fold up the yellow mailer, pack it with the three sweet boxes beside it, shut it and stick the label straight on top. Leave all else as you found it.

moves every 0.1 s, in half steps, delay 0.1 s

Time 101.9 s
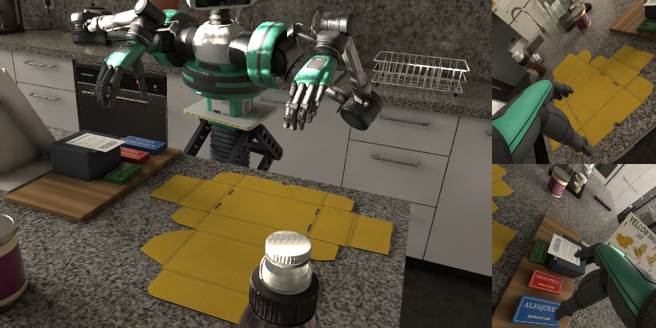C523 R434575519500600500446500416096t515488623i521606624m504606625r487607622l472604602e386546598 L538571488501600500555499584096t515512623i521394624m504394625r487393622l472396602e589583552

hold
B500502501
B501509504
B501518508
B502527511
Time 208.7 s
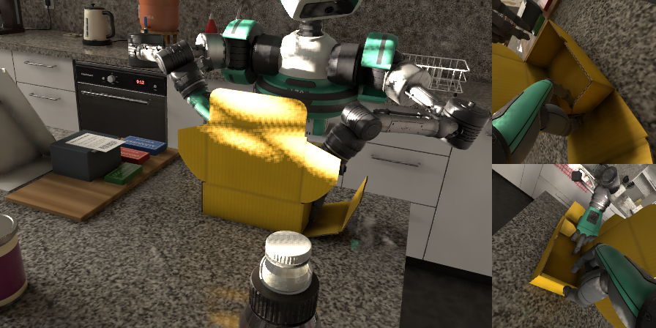C523 R496589473504600497590495458017t515525624i515569625m506543574r490540566l478539560e437553558 L541611450505597475593486466030t516464624i521451619m503386623r490458566l479461560e630572492

hold
hold
R498504495500498500500
hold
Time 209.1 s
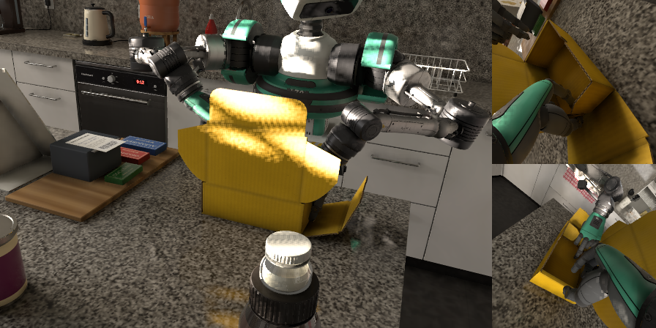C523 R496589473507600497593492465017t515524624i515569625m506543574r490540566l478539560e438554556 L541611450505597475593486466030t516464624i521451619m503386623r490458566l479461560e630572492

hold
R497524496 L501524498t502491497i500502499m501499501
R496546495502500501500e498510504 L501516498t501497499i500501499m501500500r500501500
R493558496e497514505 L500508500t500501500i500499500m500501500r500499500
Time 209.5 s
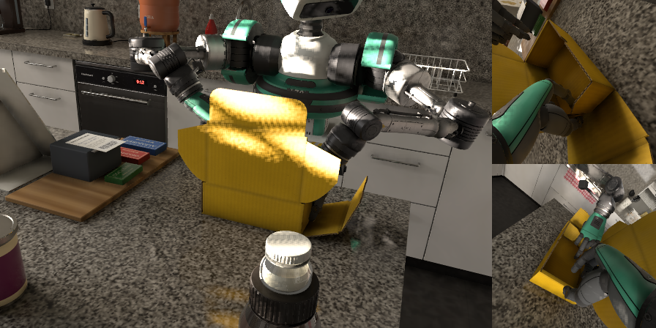C523 R496591473507600497594492466017t515524624i515569625m506543574r490540566l478539560e438555556 L541611450505597475593486466031t516464624i521451619m503386623r490458566l479461560e630572492

R495556497e499518502 L500498500t500501500i500499500m501500500r500499500
R498548499e499518502 L501484503t500502500i500498501
R500532500 L500468504i500499500
R501518503 L500446509501500498500r500501500
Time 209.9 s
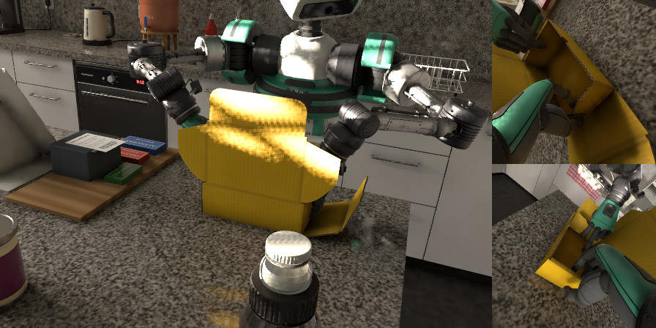C523 R494603472507600498594493466017t515524624i515569625m506543574r490540566l478539560e438558557 L541610450508597476592484466033t516466624i522449620m503386623r490458566l479461560e629571492

L503432511501498498500
L503428511502490501500m500502500
R499508502 L504432509501480503500t500505500i501491503m501506501
Rm499500503 L505448507502470505500t499512500i501481505m502509502
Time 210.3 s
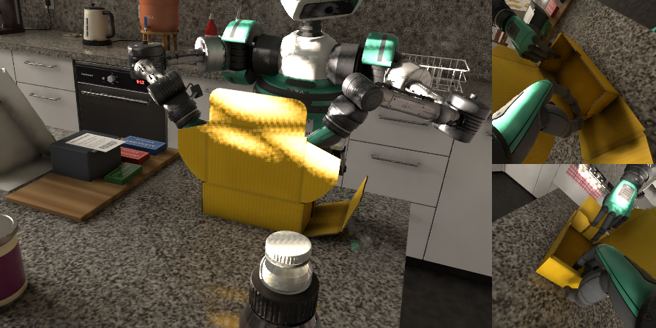C523 R495604472507600497594493466017t515524624i515569625m507543572r490540566l478539560e438559557 L542597452509597477593483469034t516467624i522448620m503386623r490459566l479461560e629567491

L505464507502466505500t499514500i502481505m502510502r500501500
L505474507502464505500i501486503m502509501
Rm500500504 L504474505502464505500t500506500i501493501m501507500
L504474505502466505500i500496500m501506500
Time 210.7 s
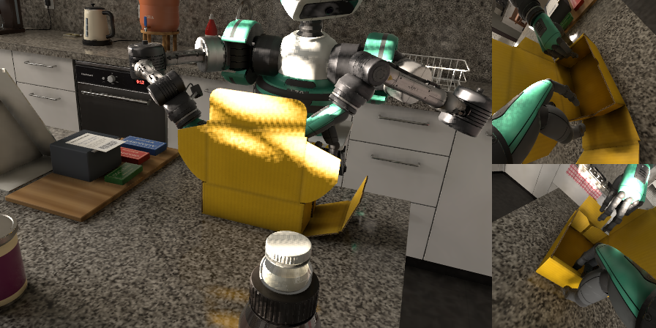C523 R495604472507600497594493466017t515524624i515569625m506543573r490540566l478539560e438559557 L543588454511597480599487492052t515480624i523429625m505397625r490459566l479461560e632564492

L504476505502470505500i500498500m500505500e515486506
Rm500500504 L504484505502476505500m500505500
L504490502501484503500m500505500
L500494500502492501500m500505500
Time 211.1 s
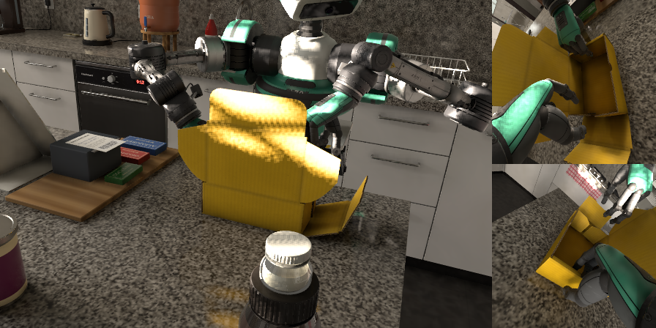C523 R495604472507600497594493466017t515524624i515569625m506543573r490540566l478539560e438559557 L545583455511598484599491514053t515482624i523425625m506404625r490460566l479461560e635561493

Rm500501504 Lm500505500
R499508502502498501500 Lm500504500
Lm500504500
Rm500501504 Lm500504500
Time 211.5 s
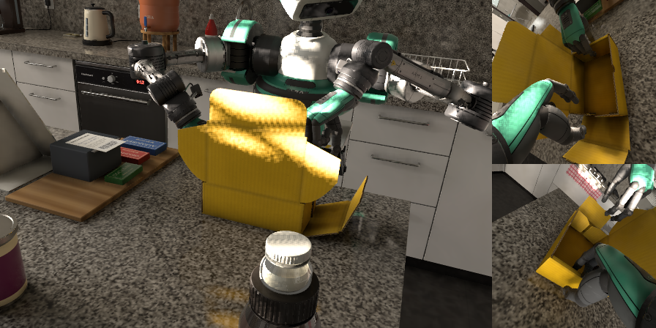C523 R495604472507600497594493466017t515524624i515569625m506543574r490540566l478539560e438559557 L545582455511598485598491518050t515482624i523425625m506410625r490460566l479461560e635561493

Lm500505500
L500500500m500505500
Rm499501504 Lm500505500
Lt500501500i500498500m500504500
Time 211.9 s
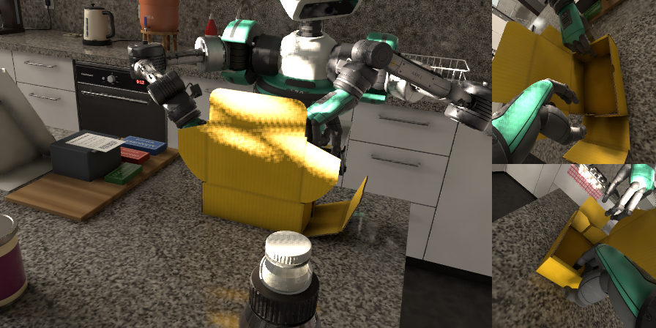C523 R494604472507600497594493467017t515524624i515569625m507543574r490540566l478539560e438559557 L545582456511598485598491518047t515482624i523425625m506416625r490460566l479461560e635561493

Lt500507501i499491502m500512497
Lt500518501i496483501m499526482
Lt500523500i495476499m499533463
Lt500522498i494480497m500526460
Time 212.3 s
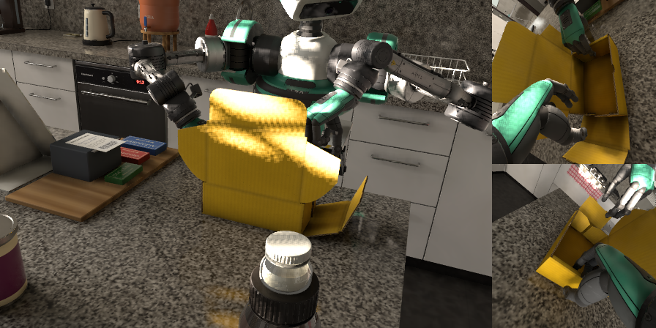C523 R494604472507600497594493467017t515524624i515569625m506543574r490540566l478539560e438559557 L545582456511598485598491518051t515489625i522416627m506431620r490460566l479461560e636561493

Lt500514497i495487497m501512471
Lt500507498
Rm500501505 Lm501501493
Lm500500496
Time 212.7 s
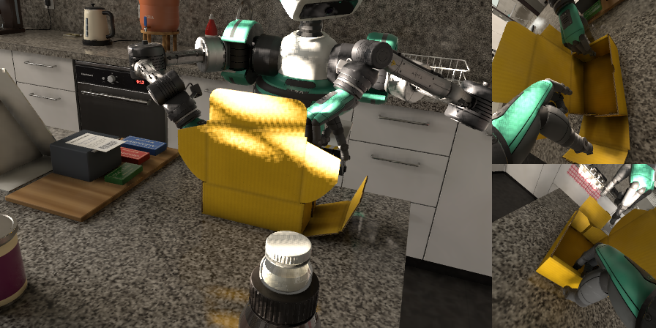C523 R494604472507600497594493467017t515524624i515569625m506543574r490540566l478539560e438559557 L545582456511598485598491518070t515511623i516395624m506456579r490460566l479461560e636561493

Lm500500497
R499510502t500505500i500496500m500500501 L500500500500494500500t500490502i500510502
R499512502 L502500501501484503500t500486503i500514503m500500498r500500499l500500499
R499514502t500505500 L504498505500476504500t500494501i500506501m500500499r499500500l500500499
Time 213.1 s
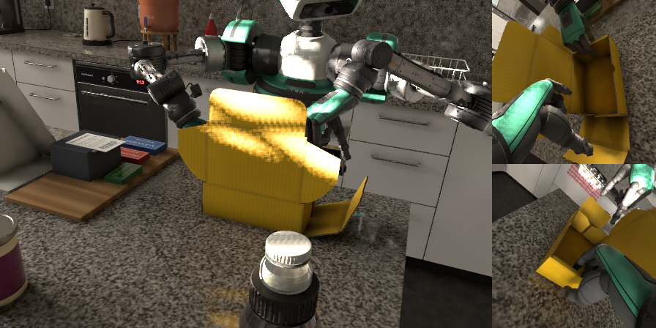C523 R494604472507600497594493467016t515525624i515569625m506543574r490540566l478539560e438559557 L545582456512598485598491519069t515510623i515397624m506456575r490460566l479461560e636561493

R499514502t500504500i500496500m500500501 L506496505502468505500t500496501i500504501
R499514502t499504500i500496500 L506496505502464505500t500486501i500514501m500500498r500500498l500500498
R499514502i500496500 L505496507502462505500t500500499i500499500m500500501r501500500l500500501
R498516504t500504500i501496500m500500503 L505496507502462505500t500493500i500507500m500500499r500500499l500500499
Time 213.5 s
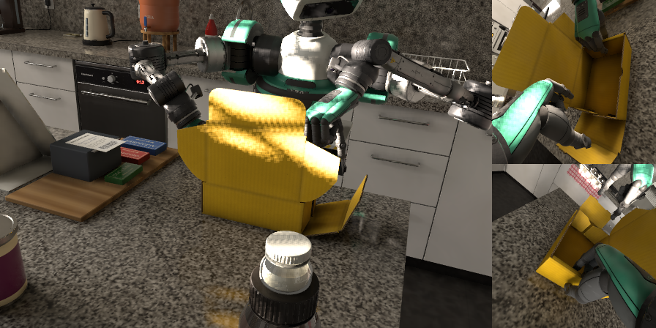C523 R495604472507600497594493467007t515531624i515564625m506543571r490540566l478539560e438559557 L546581457511599488591495541052t515499626i515409627m506456573r490460566l479461559e638561494

R498516504t500504500i500496500 L506496505502464505500t500508498i500492498m500500502r500500501l500500501
R498518504t500504500i500496500 L506496505502464505500t500505499i500495499m500500501
R498520504t500501500i500496500 L504496505502462505500r500500501
Rt500499500i500495500 L503496506502462505500e498490499
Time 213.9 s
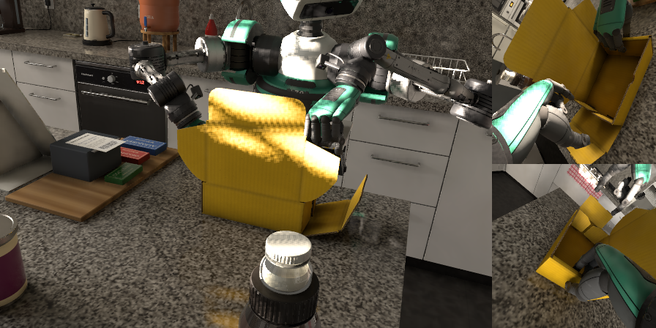C523 R495604472507600497594493467002t515535625i516559625m507543570r490540566l478539560e438559557 L548581459509599493577498564052t515499624i515408626m506456574r490460565l478461559e639560495

Ri500495500 L503496506502464505500
Rt500502500i500499500 L506494505502464505500
Rt501514496i502489495m500500503r500500499l501500499 L505498507503462506500
Rt503526490i505478489m500500501r500500497l501500497 L505496507502462505500
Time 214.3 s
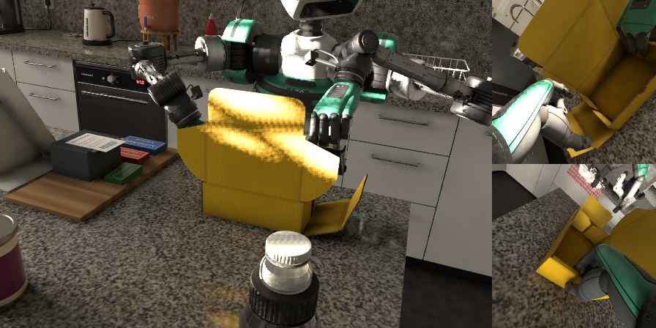C523 R495604472507600497594493467001t515534625i516556626m507543570r490540566l478539560e438559557 L549580460507600496556500583056t515502624i515405626m506456574r490460566l478461559e639559495

Rt504533484i506471483m500500498 L506496505502464505500
Ri506472485m500500498r500500497l501500497 L504496505502464505500
Rm500500498r500500497l501500497 L504496505502466505500
Rm500500497 L504498505503472504500
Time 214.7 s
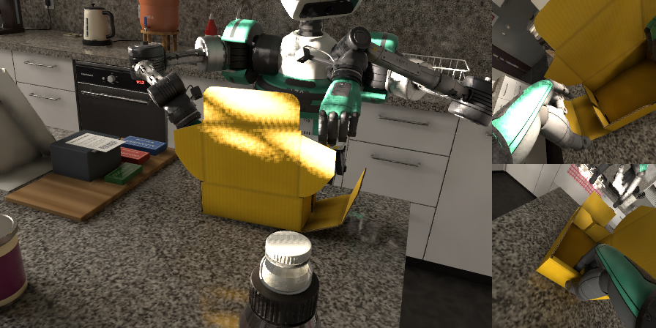C523 R495605472506600497594493467000t515536624i516554624m507545567r490540563l479539557e438559557 L550579462503600499530501595056t515502624i515405626m506456574r490460566l478461559e637559494

Rm500500497r500500497l500500498 L504498505501478503500
Rt504531486r500500497l500500498 L502498501502486501500
hold
L498500499
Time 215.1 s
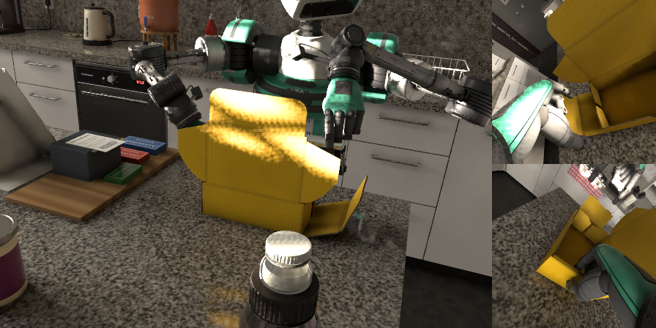C523 R495605472506600497594493467000t515537624i516555625m507545564r491540560l479539554e438559557 L551578463500600500514500599056t515502624i515405626m506456574r490460566l478461559e635558493

Rt504530486m500500499r499501498l500501499
hold
hold
Rr500501499l500501499
L498500499
hold
Rt505530486r500502499l500501499
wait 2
Ll501500504
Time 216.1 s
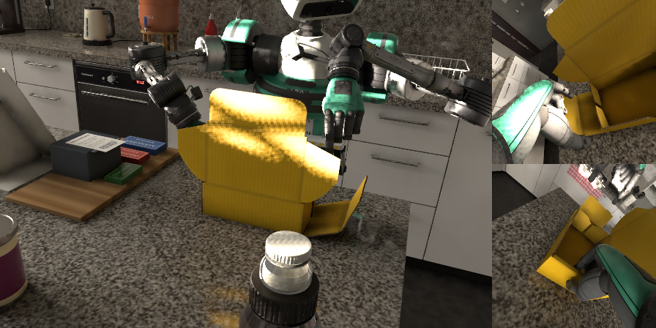C523 R495605472507600497594493467000t515537624i516555625m507545563r490543556l478542551e438559557 L551578463500600500514500599056t515502624i515405626m506456574r490460566l478461559e634558492

Ll501499506
Ll499499506
Ll499499506
Ll499499506
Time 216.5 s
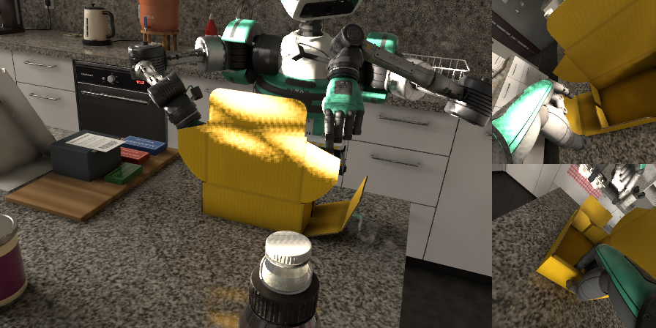C523 R495605472507600497594493467000t515537624i516555625m507545563r490543556l478542550e438559557 L551578463500600500514500599056t515502624i515405626m506456574r490460566l478460565e634558492

Ll499498506
Ll499497506
Ll499497506
Ll500496506
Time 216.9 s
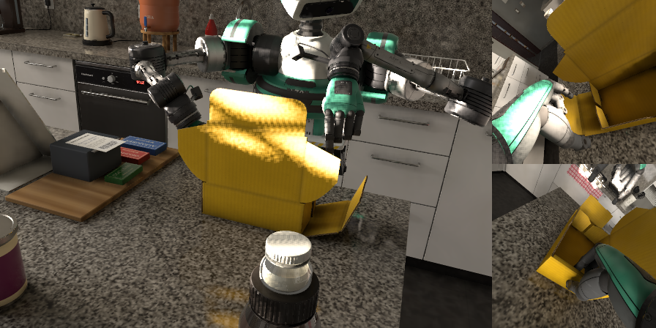C523 R495605472507600497594493467000t515537624i516555625m507545563r490543556l478542550e438559557 L551578463500600500514500599056t515502624i515405626m506456574r490460566l476458573e634558492

Ll500496506
Ll500495506
Ll500495506
L502502496498500499500l500494505
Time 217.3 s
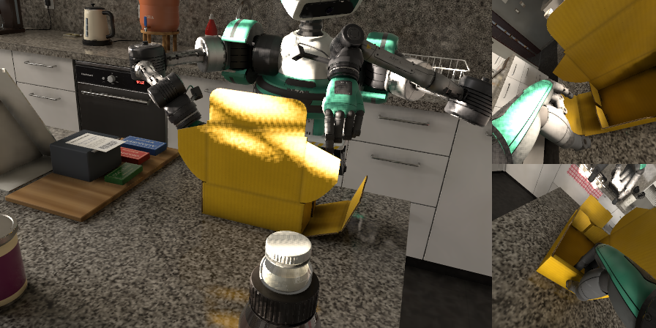C523 R495605472507600497594493467000t515537624i516555625m507545563r490543556l478542550e438559557 L551578463500600500514500599056t515502624i515405626m506456574r490460566l476453580e634558492

L524512492496502500500l500495505
L552526487491504500500l501497504e563504535
L584540478487506502500l501498503e599504565
L602552472485508508500l501499503
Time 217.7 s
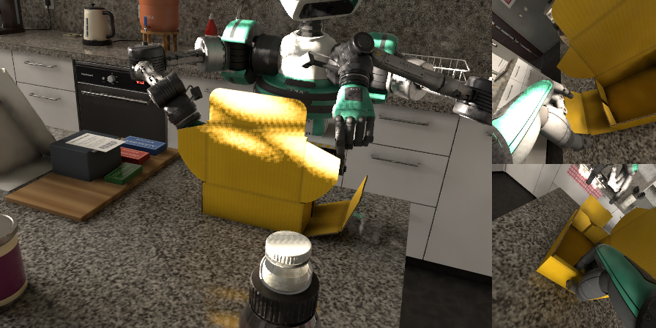C523 R495605472507600497594493467000t515538624i516555625m507545563r490543556l478542550e438559557 L559582460500600495516505599056t515502624i515405626m506456574r490460566l476448586e641559496

L595558473492506520500l501498503
L572558479503502529500l501498503
L535550484520498522500l500498503
L506546489531494509500l500498503
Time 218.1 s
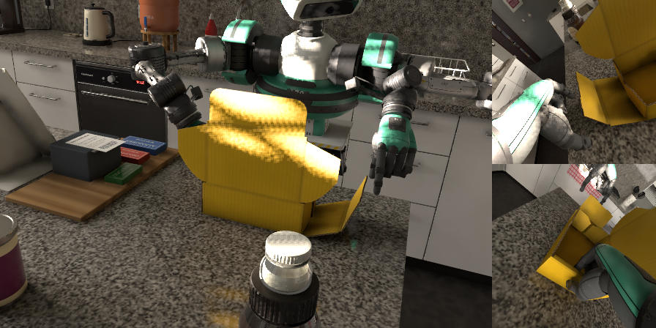C523 R495605472507600497594493466000t515537624i516555625m507545563r490543556l478542550e438560557 L576594456486599494517509598056t515502624i515405626m506456574r490460566l476446590e663558517

L489546492537494503500l500498503
L487544495538494502500l501498503
L485540499533494501500l501498503
L478534502529490501500l501498503
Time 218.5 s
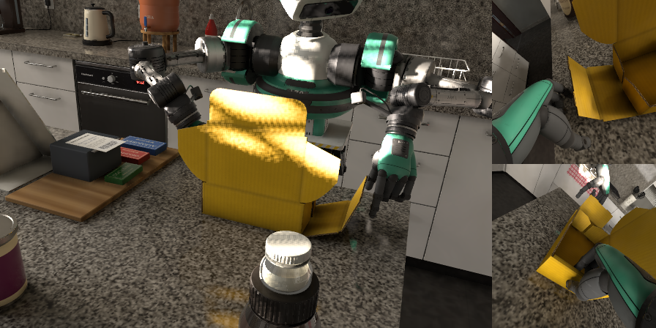C523 R495605472507600497594493467000t515537624i516555625m507545563r490543556l478542550e438560557 L574603455482596519513483598056t515502624i515405626m506456574r490460566l476444594e660561514

L460520511517486502500l500498503
L448504518502484501500l500498503
L454494519487484500500l500498503
L467488516476486499500l500498502
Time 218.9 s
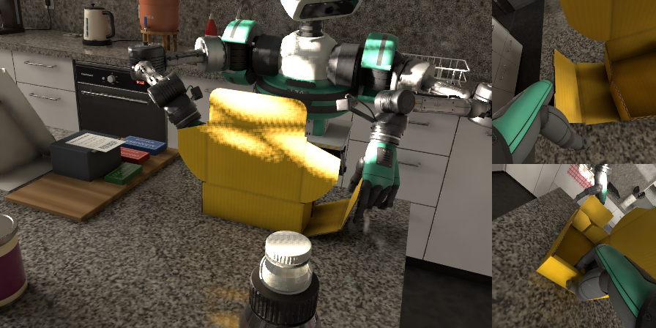C523 R495605472507600497594493467000t515538624i516555625m507545563r490543556l478542550e438560557 L566607458479594525503475597056t515502624i515405626m506456574r490460566l476441598e654564507

L470486518467486499500l500497502e495494493
L469486520465484498500l500497502e487500486
L464486522467480499500l500497502
L461490523470478500500l500498502
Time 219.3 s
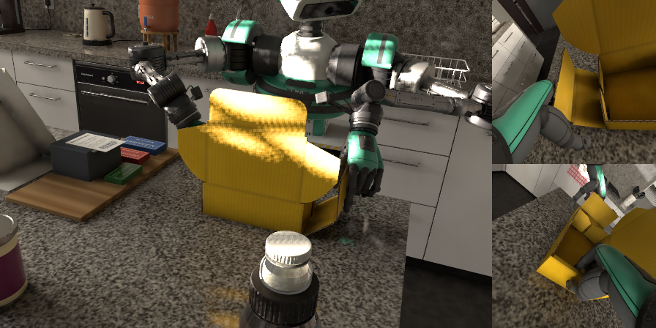C523 R495605472507600497594493467000t515537624i516555625m507545563r490543556l478542550e438560557 L560604461478598500491498600056t515502624i515405626m506456574r490460566l475438601e652564505

L461492523477478501500l500498502
L462494521485480503500l500498502
L471494508494496511500l500497502
L482496495503514515500l500497502
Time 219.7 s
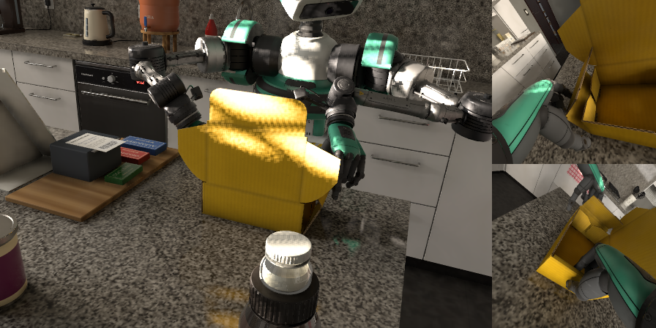C523 R495605472507600497594493467000t515538624i516555625m507545563r490543556l478542550e438560557 L552601465477595481476513596056t515502624i515405626m506456574r490460566l475435603e643568498

L492496489506520514500l500497502
L495496493504516509500l500497502
L496498495502508505500l500497501
Ll499496501
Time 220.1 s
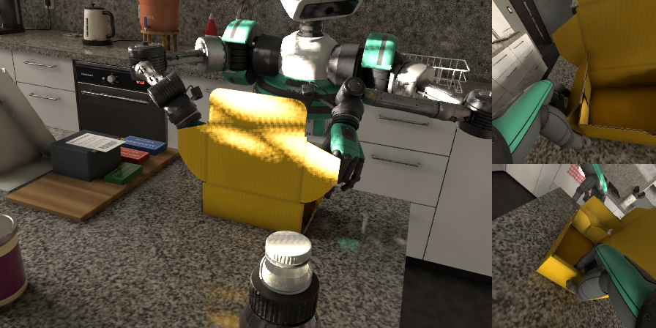C523 R495605472507600497594493466000t515537624i516555625m507545563r490543556l478542550e438560557 L550600464466593487487509599056t515502624i515405626m506456574r490460566l475431606e647568501

Ll499496501
hold
Ll499499501
Ll500497501
hold
Ll500497501
Ll500497501
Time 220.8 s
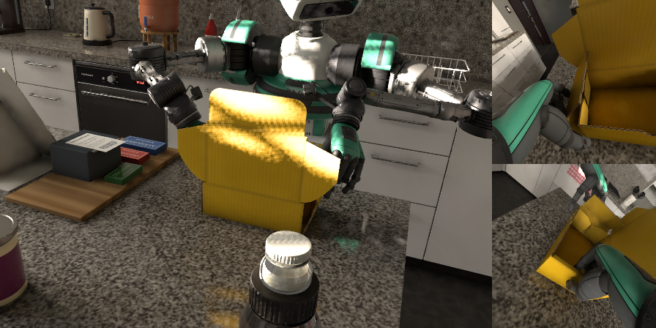C523 R495605472507600497594493467000t515537624i516555625m507545563r490543556l478542550e438560557 L550600464466593487487509599056t515502624i515405626m506456574r490460566l474423609e648568502

Ll499497501
Ll499496500
Ll499496500
hold
Ll500498500
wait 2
L498498499492506511500
L498494499482510522500
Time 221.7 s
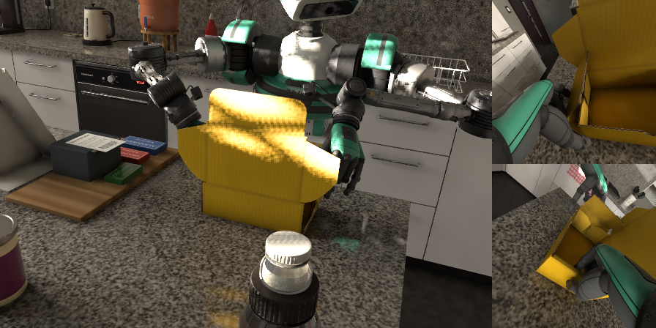C523 R495605472507600497594493467000t515537624i516555625m507545563r490543556l478542550e438560557 L550600464465593487487509599056t515502624i515405626m506456574r490460566l473417609e648568502

R499514502 L500494500478514525500
L497494501480518526500
Rt506530485i506472485 L496496500481520524500
L496498500484522523500
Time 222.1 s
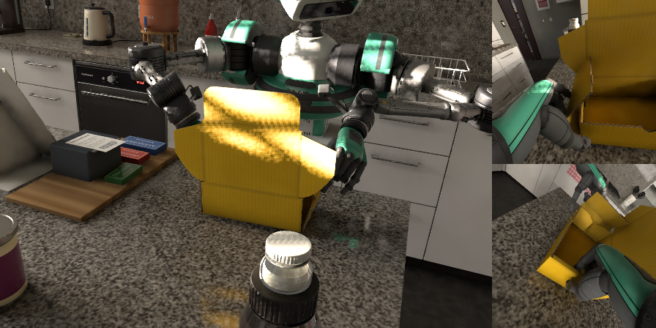C523 R494605472507600497594493466000t515537624i516555625m507545563r490543556l478542550e438560557 L548598463446582479495523597056t515502624i515405626m506456574r490460566l473417609e656567510

L497498501486526522500
L498500499489530521500
L495502497494532515500
L490502497501534507500
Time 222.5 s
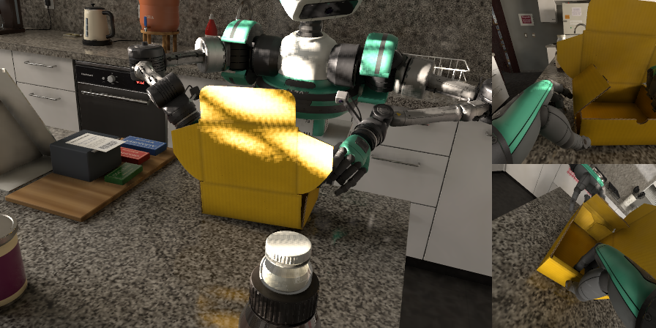C523 R494605472507600497594493466000t515537624i516554625m507545563r490543556l478542550e438560557 L547598464431570483510532594056t515502624i514404626m506456574r490460566l473417609e663564518

L488500496502534501500
L487500495503532495500
L482502495507528486500
Rt505533485i505475487 L476504499510524476500
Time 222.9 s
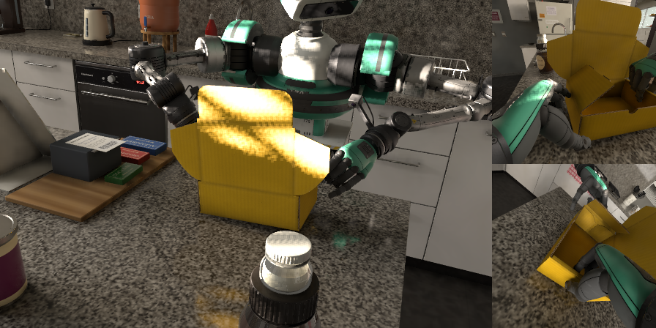C523 R494605472506600497594493466000t516535624i517553624m507545563r490543556l478542550e438560557 L546598463430571500531530590058t515502624i511400624m506456574r490460566l473417609e664562519

L473510504508520468500
Rt503534485i506474486 L472514510507518465500e467496456
L472514515506516463500e461496453
L472514515505514460500
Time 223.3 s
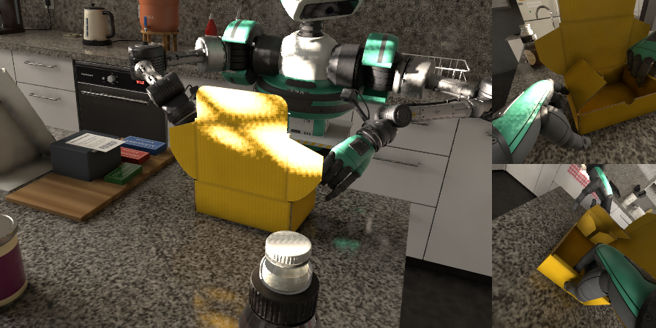C523 R494605472506600497594494466000t517533625i517551624m507545563r490543556l478542550e438560557 L545599462447585509543518588063t515502624i510392621m506456574r490460566l473417609e660561513

L471514517503512459500
L470516518502512461500
L472518519501514460500
L474522520501514460500
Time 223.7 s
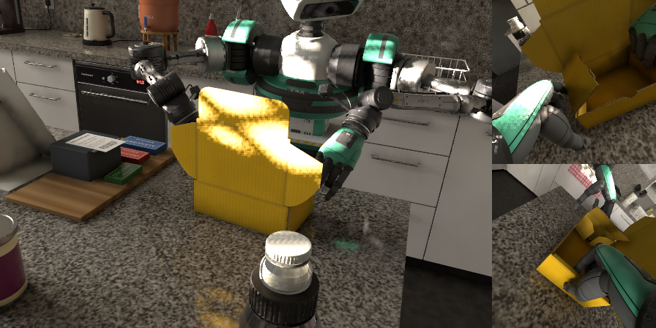C523 R494605473505600498594494466000t517532625i517550624m507545563r490543556l478542550e438559557 L545600461472596508545506589063t515502624i510391621m506456574r490460566l473417609e652561504

L474526520501512460500
L473528522502510458500
L475528523501508460500
L475530526500506462500
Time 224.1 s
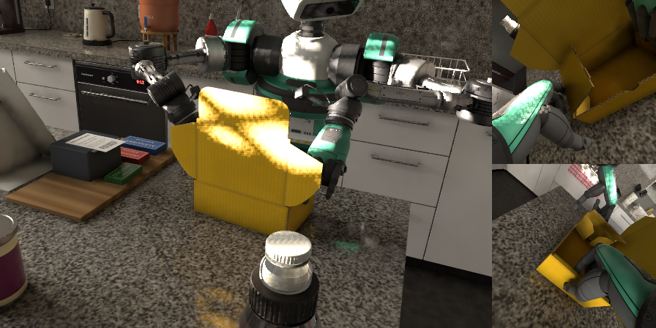C523 R494605473505600498594494466001t517532625i517550624m507545563r490543556l478542550e438559557 L545601461497600503543499590062t515502624i510392621m506456574r490460566l473417609e642559496

L475530526499504463500
L477532526499504468500
L477536526501506471500
L480542526504510475500e456498484
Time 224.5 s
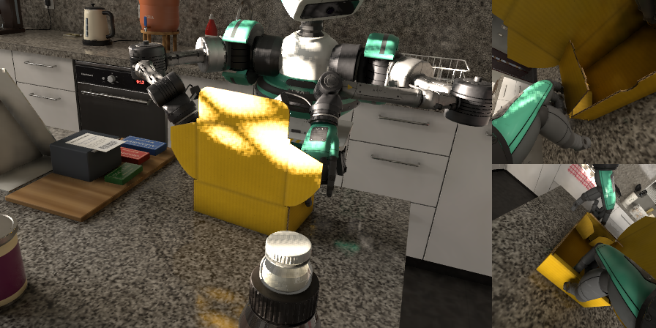C523 R494605473505600498594494466001t517532625i517550624m507545563r490543556l478542550e438559557 L545603462515599497534498594063t515502624i510391621m506456574r490460566l473417609e632558491

L478546525507512479500
R495504497500500500500 L495502497500500500500
hold
hold
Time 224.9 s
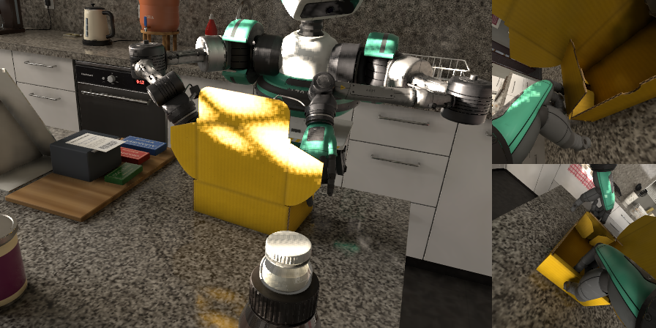C523 R493605473505600498594495466000t517533625i517551624m507545563r490543556l478542550e438559557 L545603461516599494529502596058t515502624i512400624m506456574r490460566l473417609e629557490

Rt502534484i506474484
hold
L497506505505504496500
L499504506504498502500
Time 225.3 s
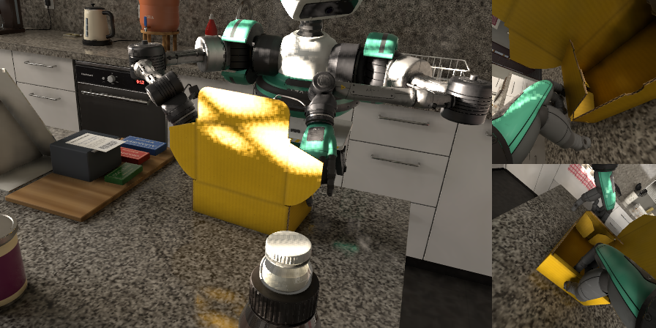C523 R493605473505600497594495466000t517533625i517551624m507545563r490543556l478542550e438559557 L545603461517598494530500595057t515502624i512402625m506456574r490460566l473417609e629557490

R504504497 L503504506503492508500
R505504498501496498500 L509504509503486515500
R507504499501492498500 L513502509503482520500
R509504500499490497500 L516498508502480522500
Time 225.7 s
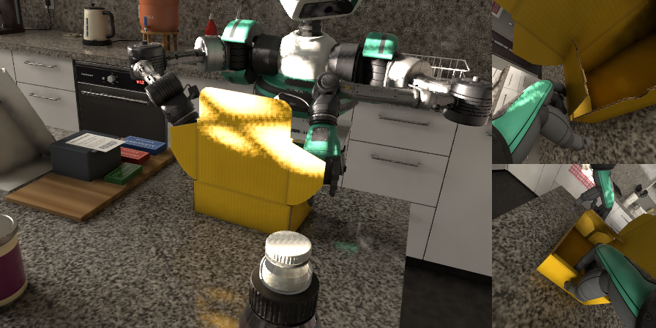C523 R493605473505600498594494468000t517534625i517552624m507545563r490543556l478542550e438559557 L546603462508600497522501598057t515502624i514403625m506456574r490460566l473417609e632558491

R508502502499492497500 L516498508500480522500
R505502503501492498500t502532486 L514498507500478522500
R505504503501490498500 L515498506501478523500
R506502501501490498500 L513498505501480521500
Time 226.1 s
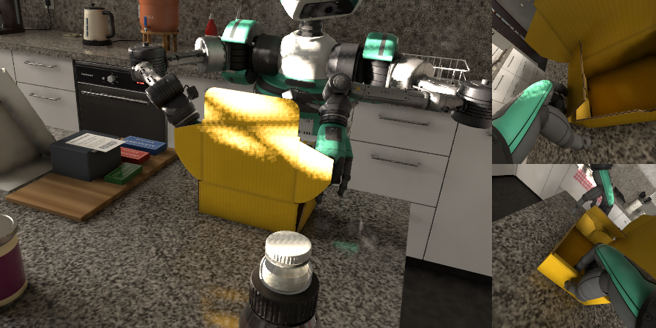C523 R494605473506600498596493474000t517535625i517553624m507545563r490543556l478542550e439560556 L548602464491600497505503600056t515502624i515404626m506456574r490460566l473417609e638560495

R506502501501492498500 L511498506500484518500
L509500505502488514500
L507500504502490510500
hold
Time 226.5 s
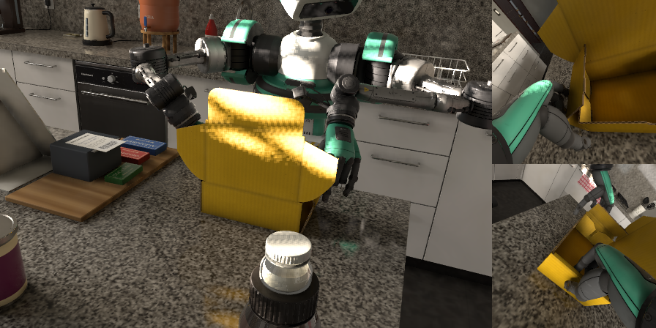C523 R495605473507600498597493478000t517534625i517553624m507545563r490543556l478542550e440560554 L550602465479598496493502600056t515502624i515404626m506456574r490460566l473417609e643561498

hold
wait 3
L502500501
hold
hold
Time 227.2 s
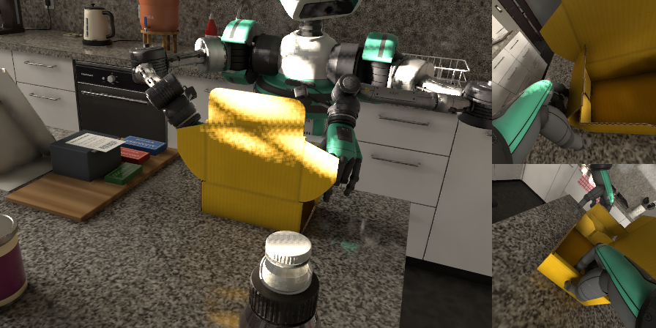C523 R495605473507600499597493478000t517535625i517553624m507545563r490543556l478542550e440560554 L550602465479598496492502600056t515502624i515404626m506456574r490460566l473417609e644561498

R502504501
R502508501502500501500
R503514499503500504500 L500500500499500502500
R504520497502498505500 L497498496494498512500
R504524497502498505500 L497494494487498525500
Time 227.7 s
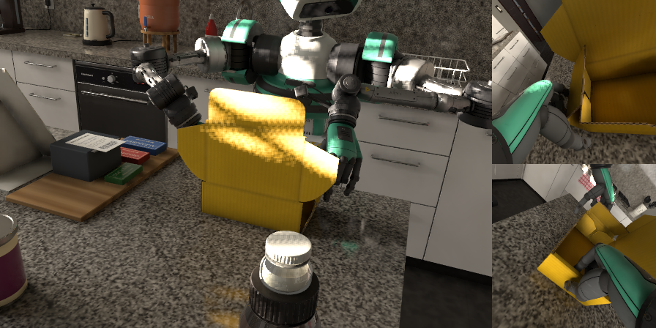C523 R495605473506600499597494478000t517534625i517552624m507545563r490543556l478542550e440560554 L550602465477597495492503600056t515502624i515404626m506456574r490460566l473417609e644561498

R503524499503500504500t502534484i505474485 L497490494481500528500
R501524498 L497488496479504527500
R501524498 L496490498478508525500
L497492501479512523500
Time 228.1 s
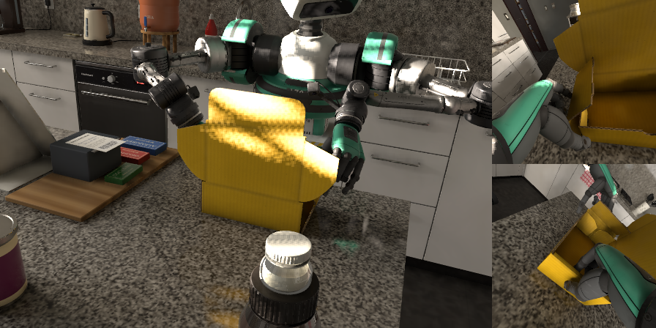C523 R495605473504600499597496478000t517534625i517552624m507545563r490543556l478542550e441560553 L549599464458589482491515598056t515502624i515404626m506456574r490460566l473417609e651563504

L497494501479516523500
L496494498479520523500
L496498498484524521500
L497500496490526520500
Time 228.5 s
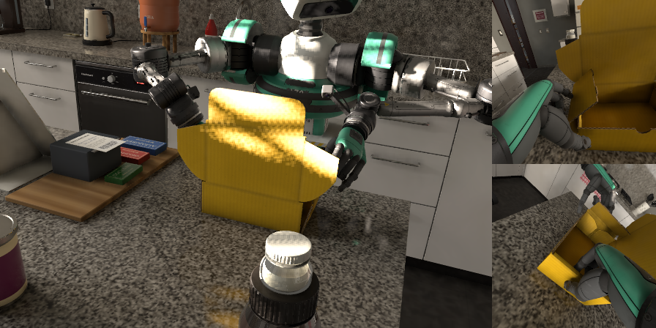C523 R495605473504600499597496478000t517534625i517552624m507545563r490543556l478542550e441560553 L547597465441577476499530595056t515502624i515404626m506456574r490460566l473417609e659563512

L497500494494528520500
L496502495495530518500
L494502495498532512500
L493504496502532510500
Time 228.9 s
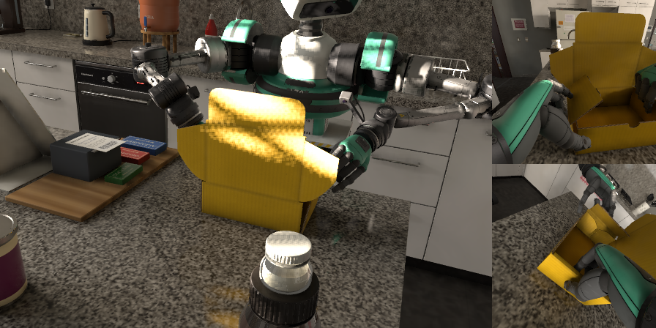C523 R495605473504600499597496478000t517534625i517552624m507545563r490543556l478542550e441560553 L546596465428567486515536592057t515502624i515404625m506456574r490460566l473417609e664561519

L492502494503528506500
L494502495504522505500
L494500495504514502500
L497502496
